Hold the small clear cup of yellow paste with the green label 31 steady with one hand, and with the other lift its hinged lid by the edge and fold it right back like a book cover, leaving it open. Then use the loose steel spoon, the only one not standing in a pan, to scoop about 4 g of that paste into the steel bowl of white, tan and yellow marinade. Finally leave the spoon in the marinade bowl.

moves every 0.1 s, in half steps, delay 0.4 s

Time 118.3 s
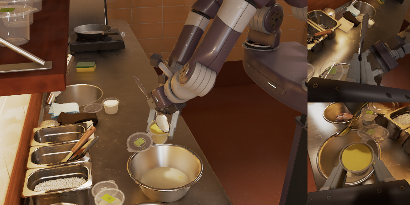C528 R503637457476560424403490522056e553547523 L500610456460561568580487559005e563521433

hold
hold
hold
hold
hold
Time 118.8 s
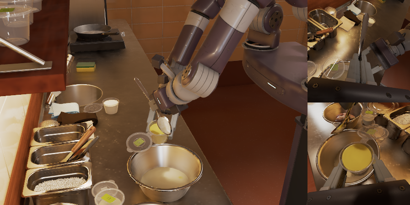C528 R502637457476560423403490522056e553547523 L500610454460562568580488559005e564520432

hold
hold
hold
L501498506
R502498502500500502500 L496500520502502500500
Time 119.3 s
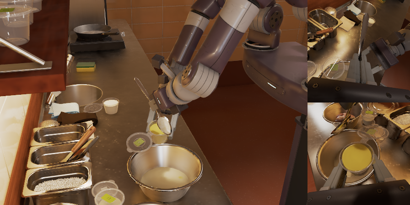C528 R502637457476560424403490522056e553547523 L500611454460562568580488559005e564520432

L489502537
R502498504502500500500 L482504552
R502498504502500500500 L481508558
L488514543
R502496502502500502500 L494520525
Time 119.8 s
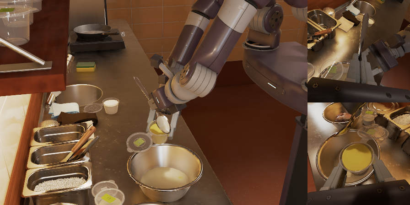C528 R502637457476560424403489522056e553547523 L499611457460561569580487558005e564521433

L499522508
L502520502
R502498502502500502500 L502518502
L504514502
L504506502
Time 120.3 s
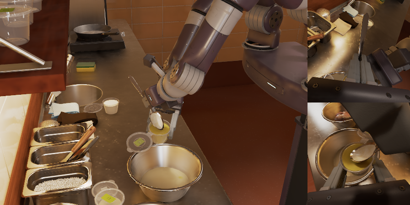C528 R502637458475561425403488522056e554547523 L496615468461561569580487558005e559524439

R502496502502500500500 L502500502
hold
L504492496498500498500
R502498502 L509462463489500491500
L516440434480500480500
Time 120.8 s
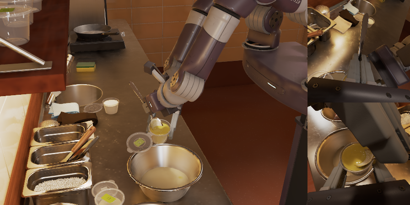C528 R502637458475562426403487522056e554546523 L496619468460561568580487558005e557527438

L515460442478500476500
L507492469480500480500
L501502488487500489500
hold
L502500502
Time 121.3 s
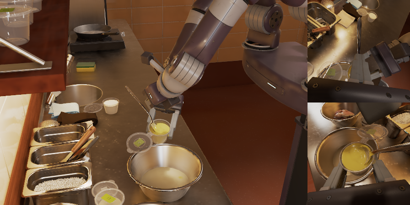C528 R502637458475563426403487522056e554546523 L497611458466571562579485560000e562520437

hold
L504496502
hold
hold
hold
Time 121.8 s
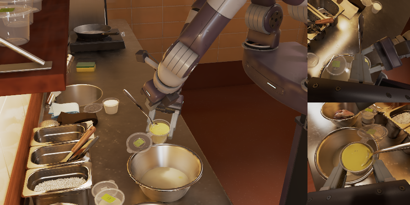C528 R502637458475563426403487522056e554546523 L498612455472578556578484561000e563519438

hold
hold
L502498502
hold
hold
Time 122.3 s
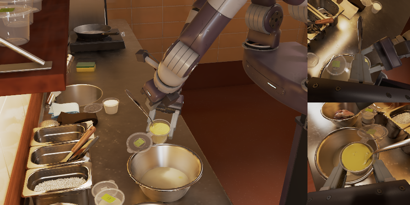C528 R502637458475563426403487522056e554546523 L498612455472578556578484561000e563519438

hold
hold
hold
hold
hold
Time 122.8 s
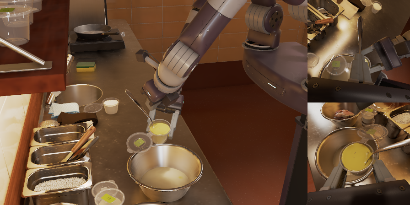C528 R502637458475563426403487522056e554546523 L498612455472578556578484561000e563519438

hold
hold
hold
hold
hold
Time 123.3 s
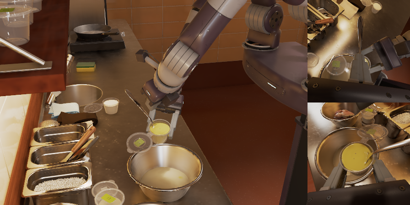C528 R502637458475563426403487522056e554546523 L498612455472578556578484561000e563519438

L499506510506492503510
L496514520512484505524
L494518527517478507500
L490522527517474509506
L488524527515478507500
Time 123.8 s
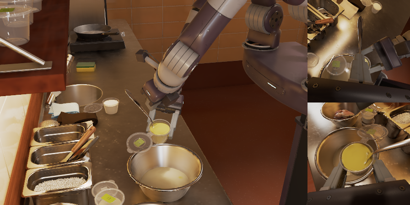C528 R502637458475563426403487522056e554546523 L498612455472578556578484561000e563519438

L486524527510484505500
L486522525
L486520523
L488516519500500502500
L491512515
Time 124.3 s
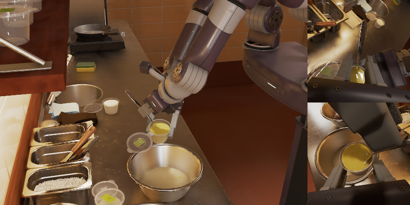C528 R502637458475563426403487522056e554546523 L495618462456568560566479572030e560522439

L497506508
hold
hold
hold
hold
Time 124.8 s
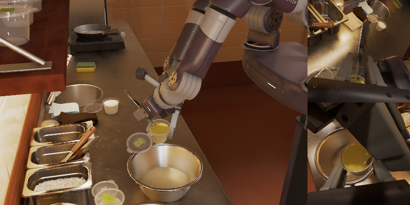C528 R502637458475563426403487522056e554546523 L491623467454565560564478574030e556527441

hold
hold
hold
L502498500500500500470
hold
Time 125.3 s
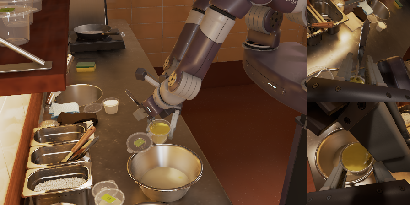C528 R502637458475563426403487522056e554546523 L491624468453565560564478574030e556528441

L502498502
hold
hold
hold
L504492504502500502500
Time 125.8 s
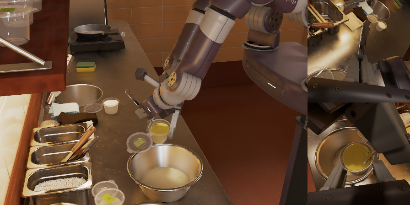C528 R502637458475563426403487522056e554546523 L491624467453565560564478574008e556528441

L505486506504502502500
L505482506504504502500
R502498502502500502500 L507482505504506502500
R500498502 L507480505506506501500
R500498502502500502500 L507480505506506501500
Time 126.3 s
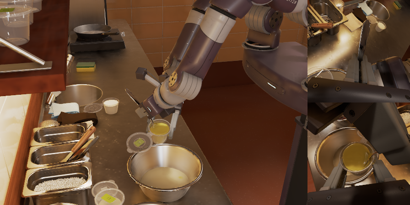C528 R502637458475563426403487522056e554546523 L491623468453564560564477574008e556527441

R500498502504500502500 L505482506506506501500
L505486506504504500500
L504492504502502500500
L504492498500502498500
R502498502 L499472464495502490500
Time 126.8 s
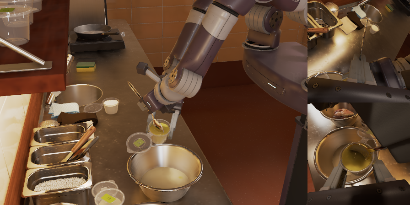C528 R502637458475564427403485521056e554546522 L492618469455561566568475569001e557526440

L496456432492500481500
L498474436490498479500
L499500460490500483500
L499506484495500490500
L500502498
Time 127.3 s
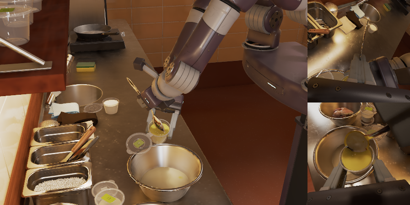C528 R502637458474565428403485521056e554545522 L491613464460563566568472568001e559524439

hold
hold
hold
hold
hold
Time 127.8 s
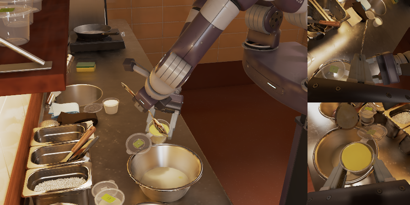C528 R502637458474565428403485521056e554545522 L491612456467570563564468569001e559524436

hold
L502498502
hold
L505498493492502503500
L510498479483506508500
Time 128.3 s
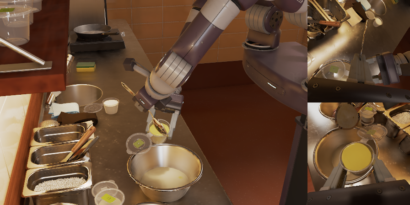C528 R502637458474565428403485521056e554545522 L491612456467570563564468570001e559524436

L517498464471512515500
L522500450457520518500
L523498442450524520500
L523498438444528521500
R502496502 L523500438441532519500
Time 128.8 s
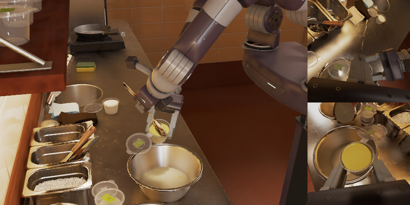C528 R502637458474565428403485521056e554545522 L492612453466574558568477570001e560522436

R502494502 L523498442443536515500
R502492502 L522498448443538513500
R502490502 L518498452443540511500
R502488504 L516498458445542509500
R502488504 L515498461445544509500
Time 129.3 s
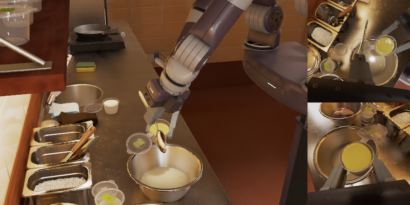C528 R502637458474565428403485521056e554545522 L497613436460588527584523549001e568515437

R502490502 L513500465446542507500
R500488502500500498500 L513500465444544503500
R500488502 L513502465446546501500
R502488502 L511504467448546501500
R502490502 L513506471448546501500
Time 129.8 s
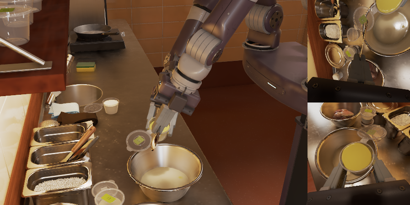C528 R502634458474565428403485521056e555543523 L501613423455589497589545494001e573511440

R502490502 L512506473448546499500
R502488504 L510504477448546497500
R502488504 L507504485449546496500
R502488502502500498500 L505504492452546498500
R502488502 L504504496450548498500
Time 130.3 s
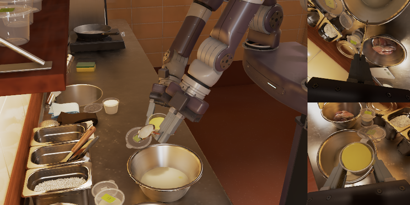C528 R502632458475565428403486521056e555541523 L503614413447581476572529437001e573509441

R502490502 L502504498450548498500
R500488502 L502506500450548498500
R500488502 L502508502450546500500
R502492502 L500508502452544502500
R502494502 L500508502452544504500
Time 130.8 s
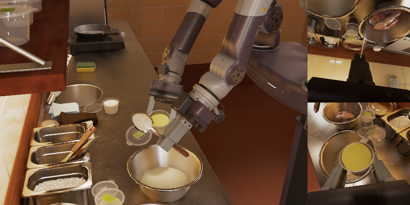C528 R502629458476566429403487521056e555539523 L504615410434568468534488407001e571512439

L500510502448544507500
L500512504447544511500
L501514506447542515500
L501514508447540519500
L501514512448536525500
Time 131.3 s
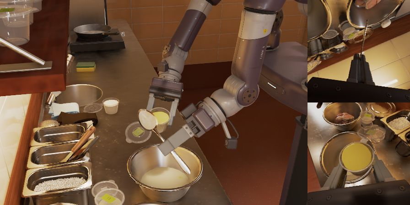C528 R502627458476566429403487521056e556537523 L504618410419552472493444417001e567520433

L501514516448532529500
L502514518454528530500
R502498504 L501512516462520527500
L501508512474512522500
L503504510485508515500
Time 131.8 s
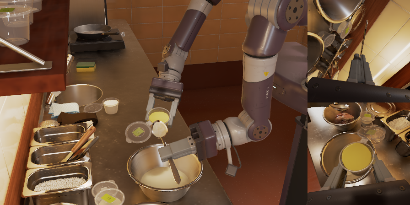C528 R502627458476566429403487521056e556537523 L503623412404524486483409461001e562537421

L503500506493504507500
hold
hold
L499504508
L497512516
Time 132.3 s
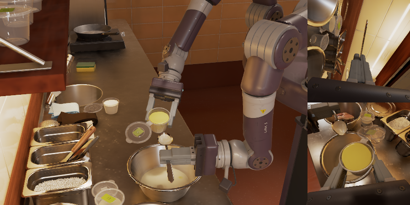C528 R502627458476566429403487521056e556537523 L503625415400502497498401488001e561555415

L494516523
L494518525
L496514524
L498510526
L500504524
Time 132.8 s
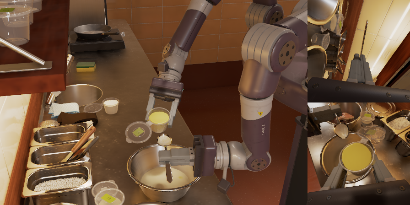C528 R502627459476566429403487521056e556537523 L503627416400502497498401489001e560557415

R502496502502500500500 L500502522
R502496504 L500500520
R502498504504500502500 L501498516
hold
R502496502504500502500 L503498506
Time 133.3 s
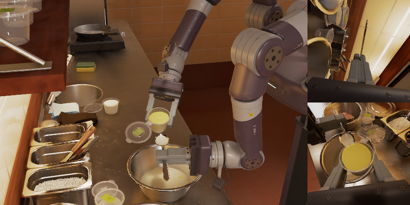C528 R502627459476566429403487521056e556537523 L501631422400502497498401489001e556561421

R502496504504500502500
R502498504504500502500 L502498502
hold
R500498504502500502500
hold
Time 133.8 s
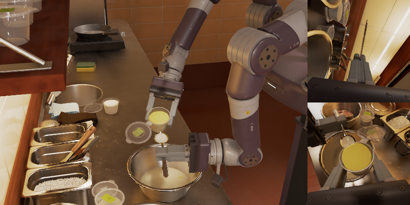C528 R502627459475569432403485520056e556536523 L501631425400502497498401489001e554561423

hold
hold
R502496502502500500500
hold
R502498504504500502500
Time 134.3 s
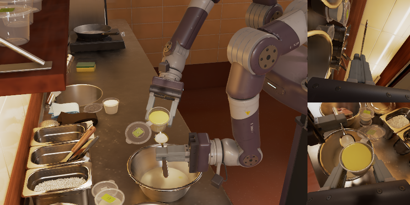C528 R502627459474570433403484520056e556535523 L501631425400502497498401489001e554561423

R502498504
hold
hold
hold
hold
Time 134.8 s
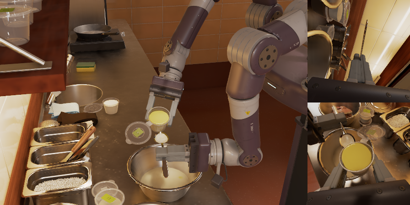C528 R502627459474571435403483520056e556534522 L501631425400502497498401489001e554561423

hold
hold
hold
hold
hold
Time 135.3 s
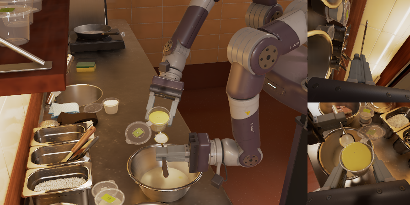C528 R502627459474572435403483520056e556534522 L501631425400502497498401489001e554561423

hold
hold
hold
hold
hold
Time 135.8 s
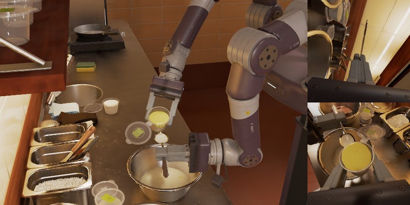C528 R502627459474572435403483520056e556534522 L501631425400502497498401489001e554561423

hold
hold
hold
hold
hold
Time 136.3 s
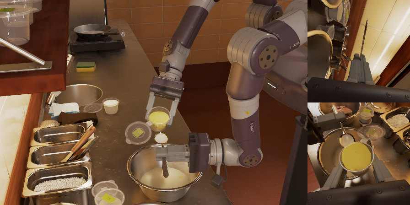C528 R502627459474572435403483520056e556534522 L501631425400502497498401489001e554561423

hold
hold
hold
hold
hold
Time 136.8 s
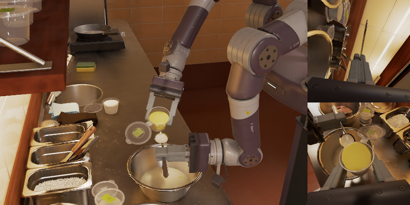C528 R502627459474572435403483520056e556534522 L501631425400502497498401489001e554561423

hold
hold
hold
hold
hold
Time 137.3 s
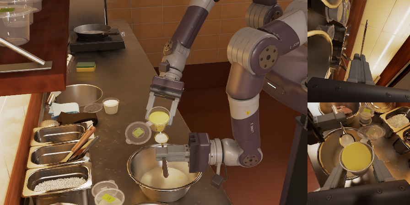C528 R502627459474572435403483520056e556534522 L501631425400502497498401489001e554561423

hold
hold
hold
hold
hold
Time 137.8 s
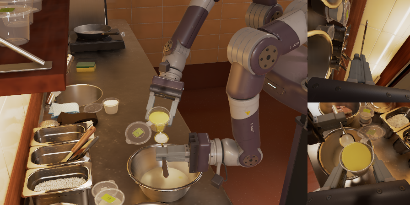C528 R502627459474572435403483520056e556534522 L501631425400502497498401489001e554561423

hold
R502498502496500498500
R504498500490500497500
R504498498486500497500
R502498500488502497500
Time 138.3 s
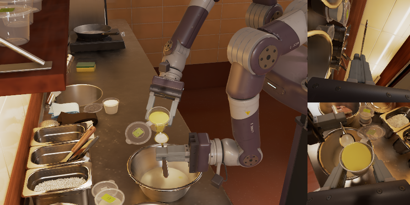C528 R502627459474572435403483520056e556534522 L501631425400502497498401489001e554561423

R500498502496500498500
R500496504504500502500
R503496506512500505500
R503496506516500505500
R501496506514500505500
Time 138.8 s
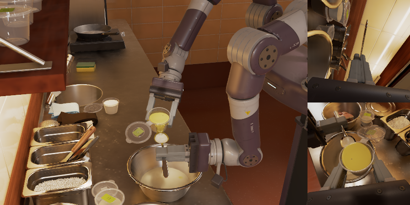C528 R502627459475567430403487521056e556537523 L501631425400502497498401489001e554561423

R500496504512500505500
R500496504508500503500
R502498504506500501500
R502498504
hold
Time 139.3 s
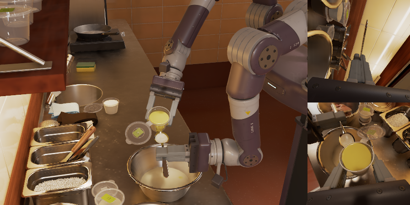C528 R502627460473574438404481519056e557534522 L501631425400502497498401489001e554561423

R502498502494500499500
R502498500488500497500
R504498498484500495500
R504500498484500495500
R504500498484500495500
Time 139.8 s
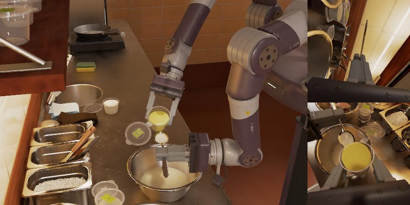C528 R501627460472576440404480519056e557532521 L501631425400502497498401489001e554561423

R502498500486500497500
hold
R502496502
hold
hold
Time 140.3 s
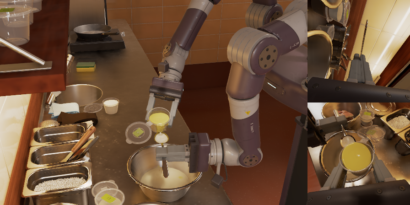C528 R502628459475567430403487521056e556536523 L501631425400502497498401489001e554561423

hold
R502498502
hold
hold
hold
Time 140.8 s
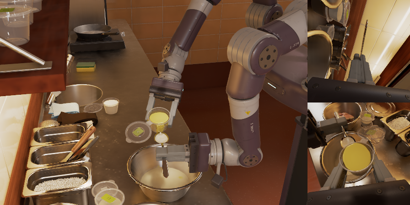C528 R502627459475566429403487521056e556537524 L501631425400502497498401489001e554561423

hold
hold
hold
hold
hold
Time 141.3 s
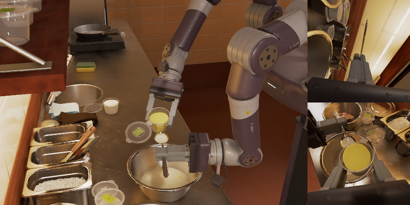C528 R502627459475566429403487521056e556537523 L501631425400502497498401489001e554561423

hold
hold
hold
hold
hold
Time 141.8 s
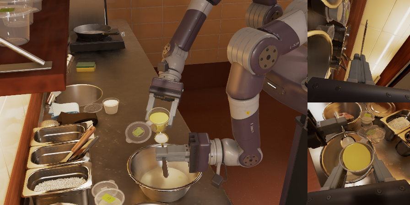C528 R502627459475566429403487521056e556537523 L501631425400502497498401489001e554561423

hold
hold
R503498506510500503500
R501496508521500506500
R499494508523500508500
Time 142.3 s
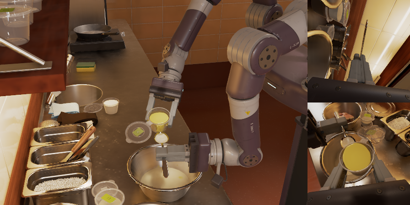C528 R502627459475566429403487521056e556537523 L501631425400502497498401489001e554561423

R499494508521500506500
R501496506512500503500
R502498504504500502500
R502498502
hold
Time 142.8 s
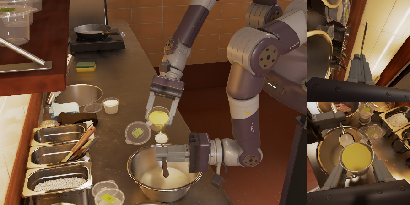C528 R501627460473574439404480519056e557534522 L501631425400502497498401489001e554561423

hold
hold
hold
hold
hold
